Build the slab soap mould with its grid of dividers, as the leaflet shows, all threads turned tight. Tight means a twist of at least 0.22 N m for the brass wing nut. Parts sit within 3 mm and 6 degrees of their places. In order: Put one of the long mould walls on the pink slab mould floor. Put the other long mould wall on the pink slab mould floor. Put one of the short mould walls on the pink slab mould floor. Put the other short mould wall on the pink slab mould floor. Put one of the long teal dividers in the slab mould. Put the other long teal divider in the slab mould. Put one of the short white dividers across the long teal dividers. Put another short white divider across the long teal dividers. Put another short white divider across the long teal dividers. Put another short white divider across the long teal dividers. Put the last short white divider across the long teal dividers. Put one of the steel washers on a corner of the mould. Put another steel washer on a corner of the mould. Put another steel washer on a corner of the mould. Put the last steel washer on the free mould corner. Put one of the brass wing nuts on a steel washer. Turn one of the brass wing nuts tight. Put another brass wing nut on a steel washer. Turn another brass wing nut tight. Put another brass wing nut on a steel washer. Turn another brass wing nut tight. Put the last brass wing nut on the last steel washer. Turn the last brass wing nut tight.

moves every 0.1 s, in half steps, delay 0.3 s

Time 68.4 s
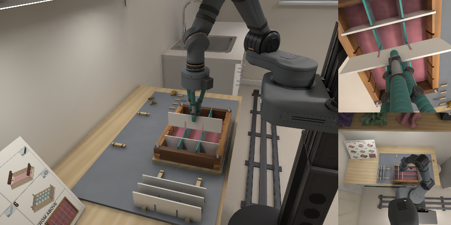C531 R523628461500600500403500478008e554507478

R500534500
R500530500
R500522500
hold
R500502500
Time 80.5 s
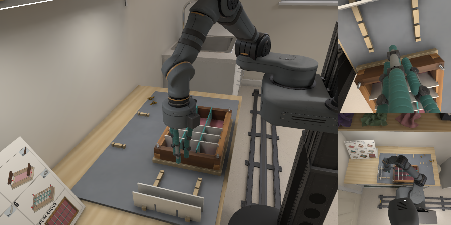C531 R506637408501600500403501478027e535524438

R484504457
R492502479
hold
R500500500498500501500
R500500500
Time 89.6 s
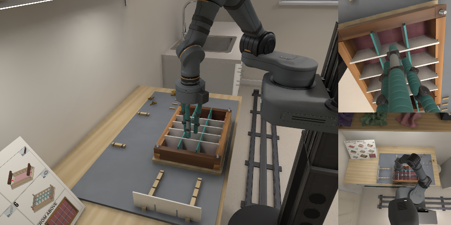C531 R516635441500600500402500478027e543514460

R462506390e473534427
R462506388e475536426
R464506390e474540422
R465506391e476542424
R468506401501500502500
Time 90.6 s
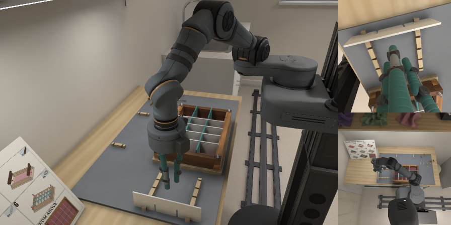C531 R498638384501600501402501478027e530533421

hold
hold
R500522500
R498542501
R496548501
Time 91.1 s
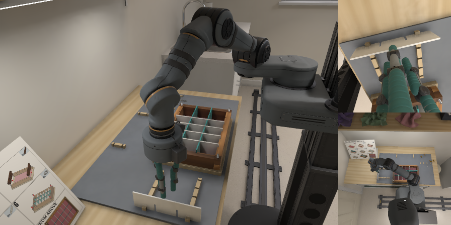C531 R497638380500600500402500478027e530534419

R496544499
R500538500
R502528499498500501472
R500516500
hold
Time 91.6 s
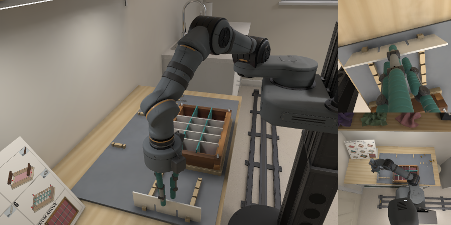C531 R496649380500600501402500478027e527541417

hold
hold
hold
hold
hold
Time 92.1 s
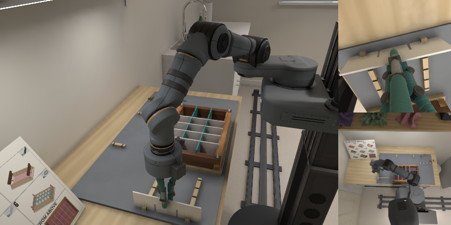C531 R496652380500600500402500478010e527543417

R500494500
R500466500
R500432500
R502410501
R504404505
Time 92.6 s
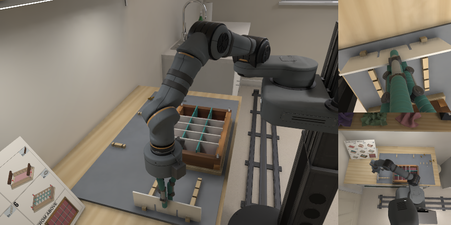C531 R496650380500600500402500478008e528541418

R511418530
R520440563
R529468594
R536488610
R539500616
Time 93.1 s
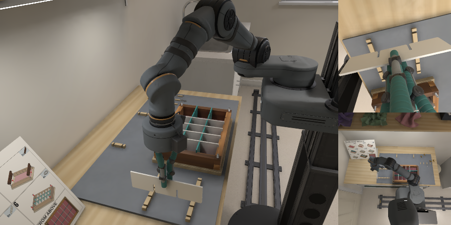C531 R498628384499600499402499478008e533525427

R539502616
R540500618
R538500618e532472582
R537500616e531478579
R537500616e532476576
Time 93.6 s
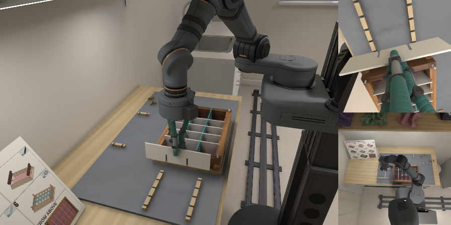C531 R507626414499600499403499478008e541513449

R539500614e533478574
R539500614
R539500614
R537500616
R537500614
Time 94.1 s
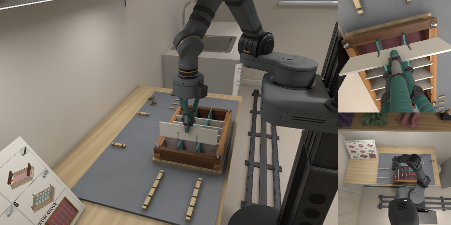C531 R517626446500600499402499478008e551507471

R537500614
R539500614
R538500612
R533498601
R527500586
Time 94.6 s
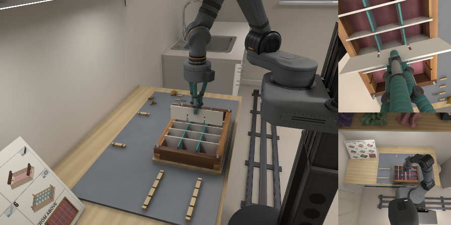C531 R527626477500600499402500478008e561503490

R518510557
R509520531
R501514512
R501506502
hold
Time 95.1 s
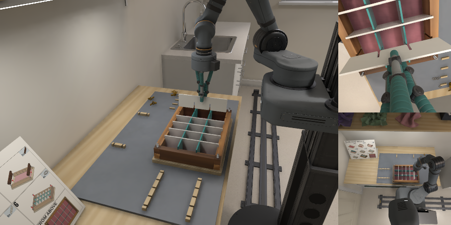C531 R534626499500600499402500478008e566502500

hold
R500504500
R500514500
R500526500
R500532500
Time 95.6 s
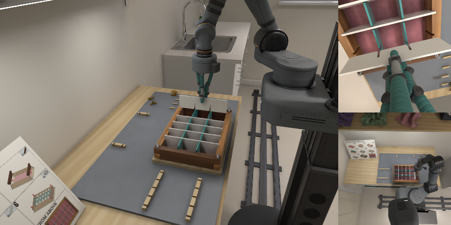C531 R535629500500600500402500478008e564504500

R498528501
R500522500
R500512500
hold
hold
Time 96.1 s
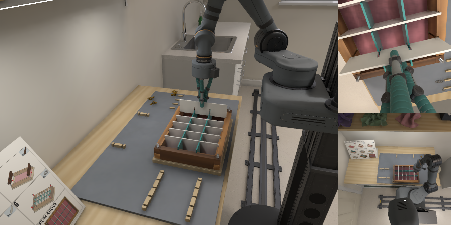C531 R534636500500600500402500478008e558508501

R500522500
R500544500
R498546501e473534501
R498534501
R502522499
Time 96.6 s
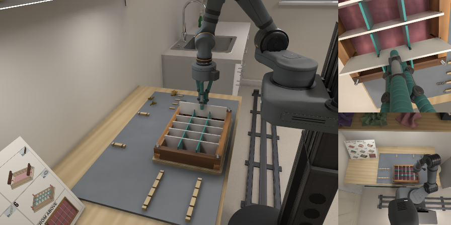C531 R535640500500600500402500478008e553511501

R502514499498498501520
hold
R500502500500500500500
R500502500
hold
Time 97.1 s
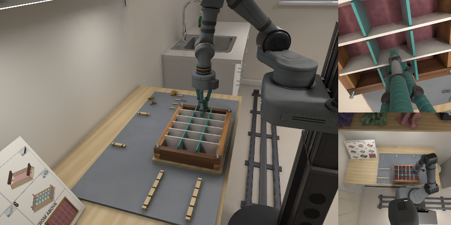C531 R535647500500600499403500477010e550516501

hold
R500496500
R500470500
R500444500
R502440499
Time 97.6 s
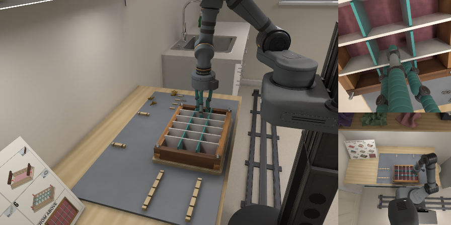C531 R535647500500600499403500478028e550516501

R502452499
R500474500
hold
hold
hold
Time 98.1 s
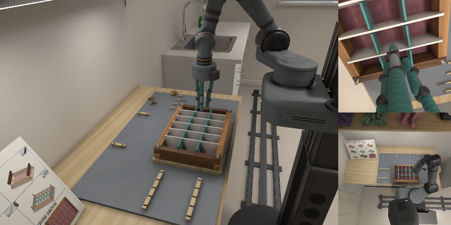C531 R535635500500600499403500477028e560507501

B500499500
B500492500
B500479500
B500465500
B500453500
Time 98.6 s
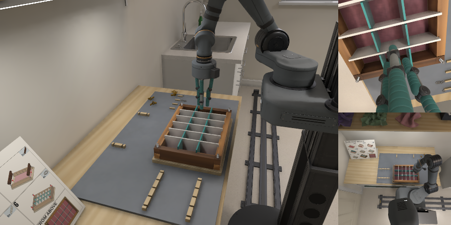C531 R535635501500600500403500477028e560507502

B500444500
B500440500
B500440500
B500445500
B500453499
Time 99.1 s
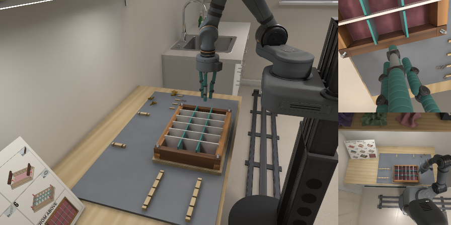C531 R543635525500600500403500477028e568507526

B500464499
B500477500
hold
hold
R493502498500500500503 B500500500
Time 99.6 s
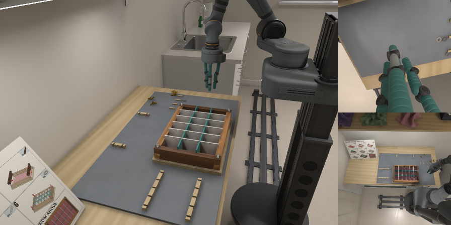C531 R550635548500600499403500478028e575507548

R474514520500502500500
R452528549500506500500
R427540566500510500500
R413546568502512499500
R411548573502514501500
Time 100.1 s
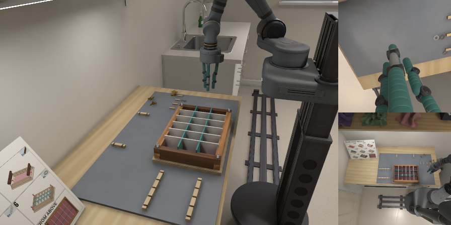C531 R546637551500600499402500479031e573508550

R413546575502514501500
R422542570502512501500
R430538560502510501500
R446528544503506503500
R463518529503504503500
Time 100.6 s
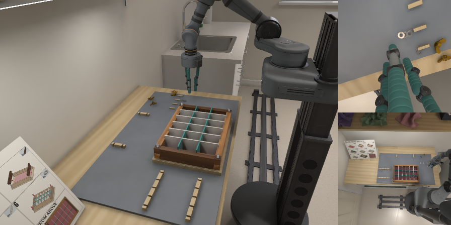C531 R522650572501600499400501491031e553527564

R482508516
hold
R498500501
hold
R500502500
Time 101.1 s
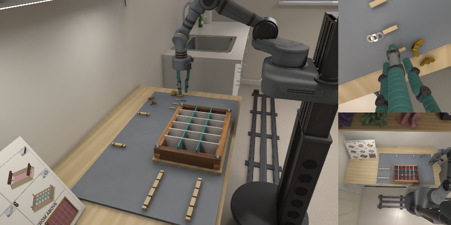C531 R514655579500600500400500495031e548534567

R500520500
R502536499
R500534500
R500522500
R500512500
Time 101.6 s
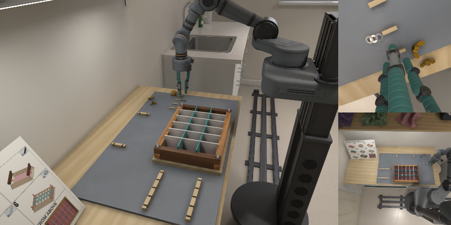C531 R514659579500600500400500495031e547537568

R502508499
hold
R500506500
hold
R500506500500500500497
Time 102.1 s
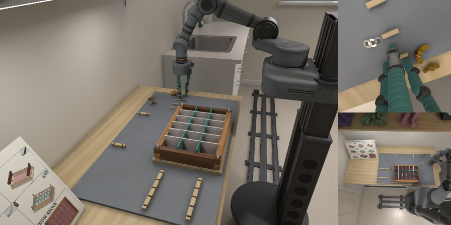C531 R514662579500600500400500495031e546539568

hold
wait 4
R500506500500500500490
hold
hold
R500504500500500500494
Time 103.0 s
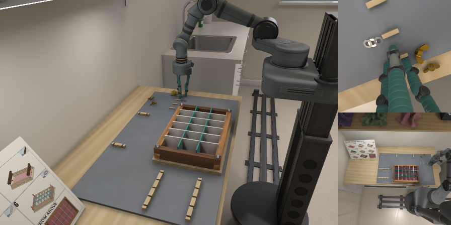C531 R514662579500600500400500495028e546539568

R500500500
R500480500
R501452498
R502428493
R503418482
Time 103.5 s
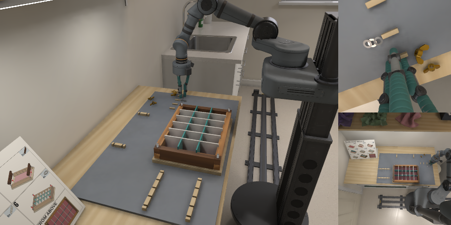C531 R514662579500600500400500495017e546538568

R507426452
R511442422
R515468400
R518488389
R518496387499500498500e506486434
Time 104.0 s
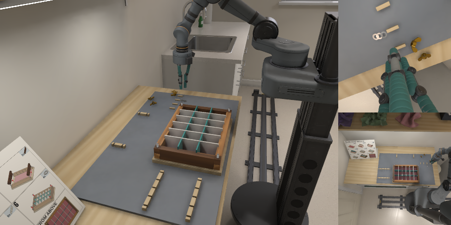C531 R515643572499600500400499495017e553522560

R517498385e503488430
R520496386e499486430
R519498384e501488429
R517498385e505492430
R519498384
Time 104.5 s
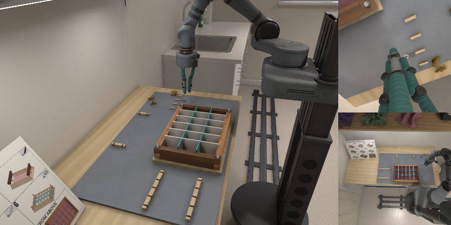C531 R520640542500600501400500495017e554517541

R520496388
R518496387
R517496385
R518496387
R518496387
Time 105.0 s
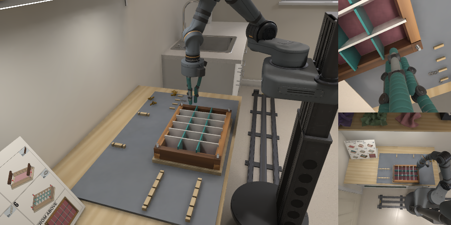C531 R525639511500600501400500495017e555515521

R520498386
R518498387
R517496385
R518496387
R518498387
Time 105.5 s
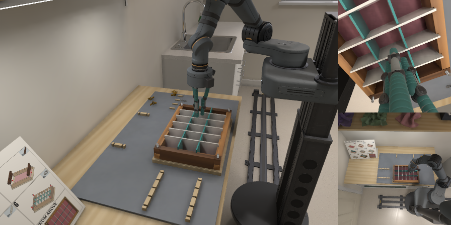C531 R530638480500600501400500495017e557516500

R517498385
R518498387
R518496387
R517496391
R516496402
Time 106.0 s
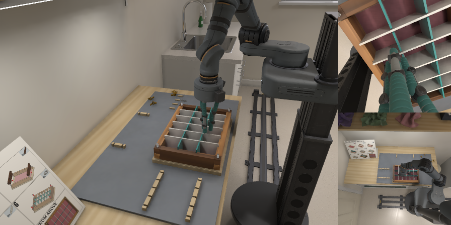C531 R535637449500600501400500495017e558520480

R512500420
R507512450
R502522477e500522485
R500516494e499518496
hold
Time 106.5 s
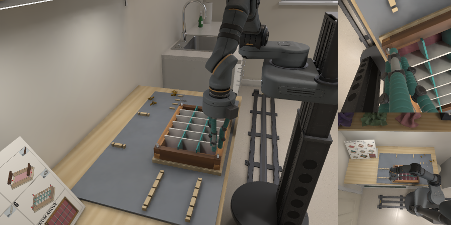C531 R540636423500600501400500495017e560526464

R500500500
R500500500500500500500
R500500500
hold
R499496504
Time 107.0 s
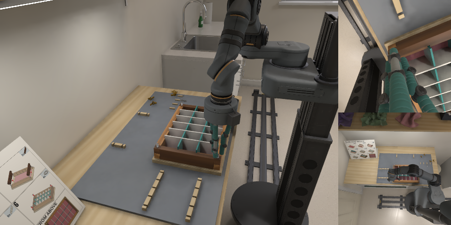C531 R540639421500600500400500495017e560528463

R497476520500502500500
R494458539500506500505
R490468574500510500500
R485492606500516500500
R482506619500520500500
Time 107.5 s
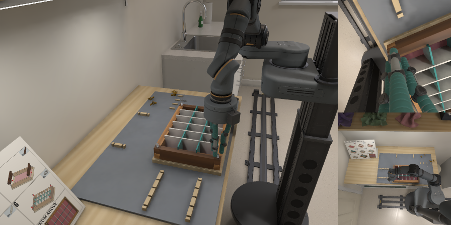C531 R539636424500600500400500496017e560524468

R483508621499522498500
R483508617501524498500
R484508619502526499500
R483508617502528499500
R482506619502530499500
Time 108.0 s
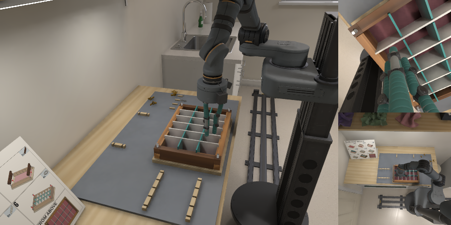C531 R535634453500600499401500513022e559517489

R482506619502532499500
R482508618500532500500
R482508619500532500500
R483508617502532499500
R484506619502532499500
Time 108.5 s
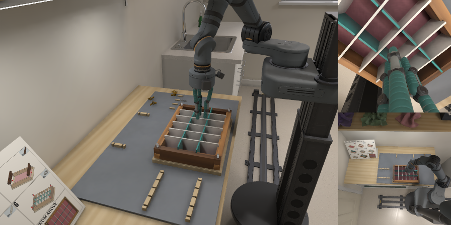C531 R530636485500600500408500540022e557514509

R483506617502532499500
R483508617502532501500e501512575
R482508618502530501500
R483506617502530499500
R482506619500530500500
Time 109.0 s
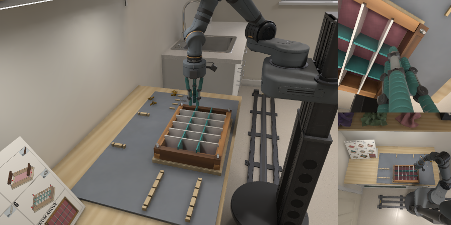C531 R525638517501600500424501566022e556515530

R482508618501528502500
R482508619502526501500
R482508619502524499500
R482508618502520499500
R482510611502518501500
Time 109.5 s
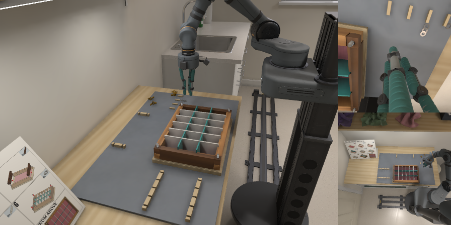C531 R520640549500600499445501583022e555519551

R484516598502516501500
R491536569502510501500
R493554535
R497556511
R498544501
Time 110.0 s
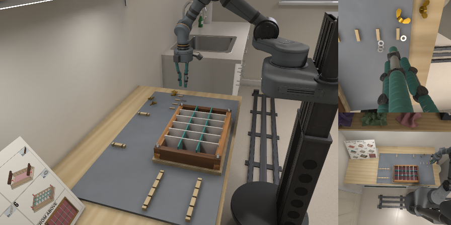C531 R516644579501600500461501592022e553527567

R499524498
hold
hold
R500518500
R499536502
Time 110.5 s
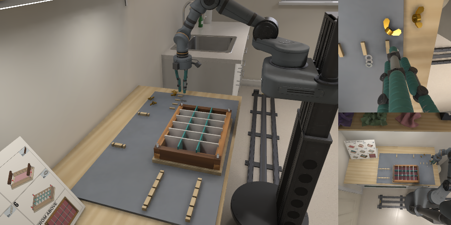C531 R515655581500600500461500592022e549534569

R499534502
R499522502
R502516499
R504518499
hold
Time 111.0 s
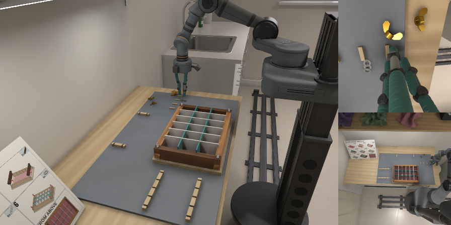C531 R515660582500600501461499592022e547538570

R504518501499500496490
hold
hold
hold
hold
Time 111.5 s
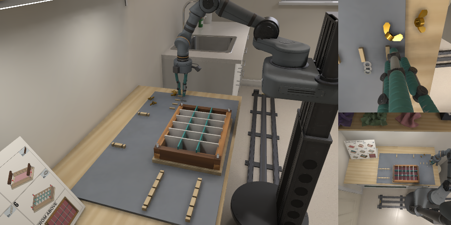C531 R515660582498600500461499592020e548538570

hold
hold
R503516503
hold
hold
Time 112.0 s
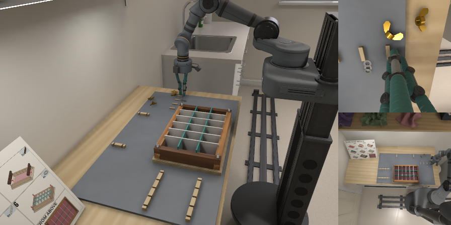C531 R515660581499600500461500592012e548538570

R499502502500500500500
hold
hold
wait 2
R500482500501500498510
R502466501501500496500
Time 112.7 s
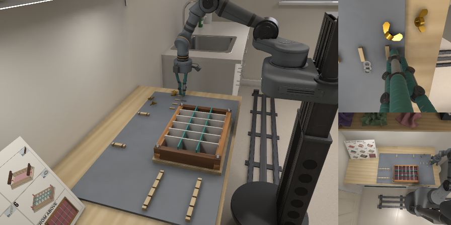C531 R515660582499600499461500592012e548538570

R500472500
R502490499
hold
hold
hold
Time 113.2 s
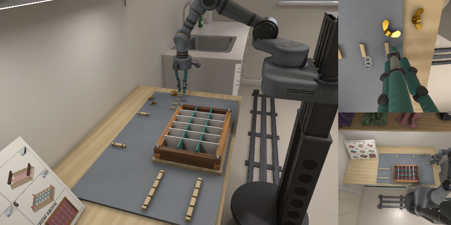C531 R515655582500600500461500592022e549534569

R500500500
hold
hold
R500520500
R500536500
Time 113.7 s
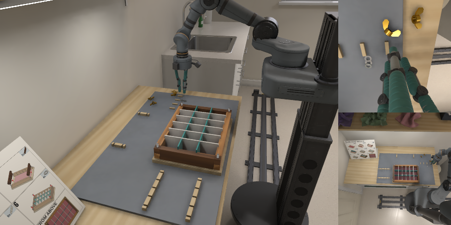C531 R515655582501600500461500592022e549534570

R498534501
R498522501
R500514500
R502508499
hold
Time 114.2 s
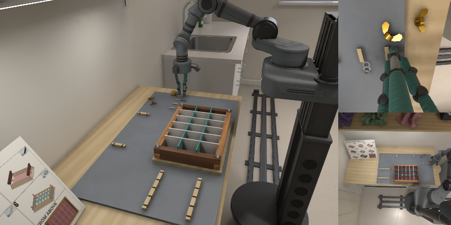C531 R515662582501600500461501592022e546539570

hold
R500508500499500498490
hold
hold
hold
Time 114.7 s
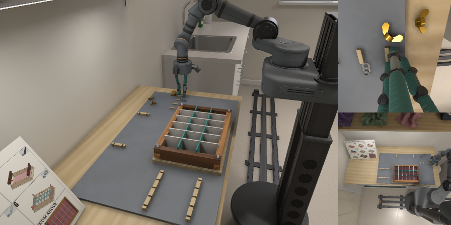C531 R515662582500600500461500592021e547539570

hold
hold
R502506501
R505502503
R507500504
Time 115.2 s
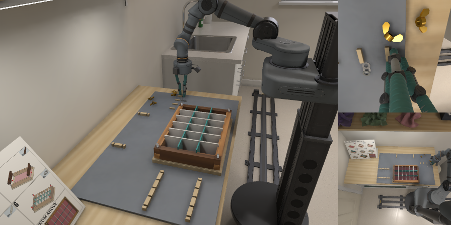C531 R515662582500600500461500592015e546539570

R507498502
R504488501
R501474502
R500468500
R500468500
